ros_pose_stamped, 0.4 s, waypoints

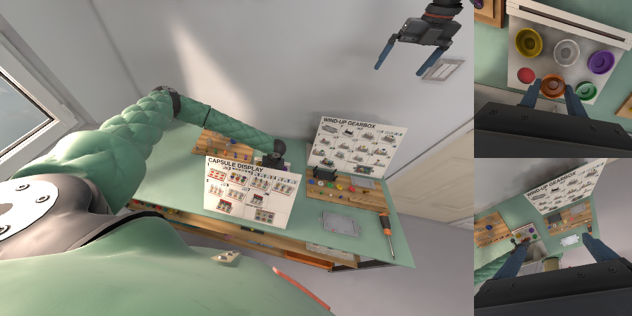R 851 -256 593, 0 0 -100, 0 -100 0, 110. L 660 44 62, 0 0 -100, 19 -98 0, 46. Base. Head 22 52. Camera 137 25 838, 56 23 -79, 37 -93 -1
right_pose: {position: {x: 0.8511, y: -0.2557, z: 0.5935}, orientation: {x: -1.000, y: 0.000, z: 0.001, w: 0.000}}
right_gripper: {position: 0.1100}
left_pose: {position: {x: 0.6597, y: 0.0435, z: 0.0616}, orientation: {x: -0.996, y: -0.094, z: 0.000, w: 0.001}}
left_gripper: {position: 0.0457}
base: {forward: 0.0000, left: 0.0000, turn_left: 0.000}
head: {pan: 0.384, tilt: 0.906}

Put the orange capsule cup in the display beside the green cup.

right_pose: {position: {x: 0.8511, y: -0.2542, z: 0.5934}, orientation: {x: -1.000, y: 0.000, z: 0.000, w: 0.000}}
left_pose: {position: {x: 0.6561, y: 0.0312, z: 0.0576}, orientation: {x: -0.996, y: -0.092, z: 0.000, w: -0.002}}
left_gripper: {position: 0.0358}
base: {forward: 0.0002, left: 0.0003, turn_left: -0.001}
head: {pan: 0.383, tilt: 0.903}
